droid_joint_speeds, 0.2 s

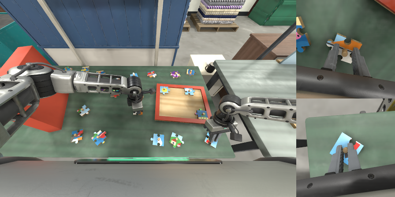R joints 67 71 -111 120 -103 75 -138, 206 -315 26, -40 -6 -91, -16 99 0, 10. L joints 68 24 -102 99 -114 73 1, 368 56 21, 0 -1 -100, -99 -16 0, 28. Torso joints 474. Base. Head 0 57. Camera 110 0 533, 55 0 -84, 0 -100 0

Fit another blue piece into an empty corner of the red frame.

[0.00, 0.00, 0.00, 0.00, 0.00, 0.00, 0.00, 1.00, 0.00, 0.00, 0.00, 0.00, 0.00, 0.00, 0.00, 0.75, 0.000, 0.000, 0.000, 0.00, 0.00, 0.00]
